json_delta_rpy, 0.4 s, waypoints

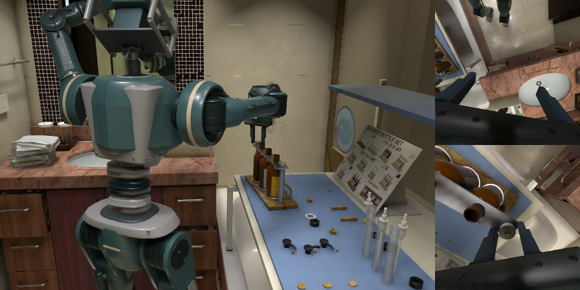R 616 -175 1042, 2 0 -100, 11 99 0, 37. L 347 231 1414, 0 0 -100, 0 100 0, 110. Base. Camera -816 -667 1462, 87 41 -28, 43 -90 0

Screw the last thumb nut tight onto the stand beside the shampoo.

{"right": {"position": {"x": 0.0, "y": -0.3, "z": -0.2}, "rotation": {"roll": 0.0, "pitch": 0.0, "yaw": 20.4}}, "left": {"position": {"x": -0.2, "y": -0.4, "z": 0.1}}}
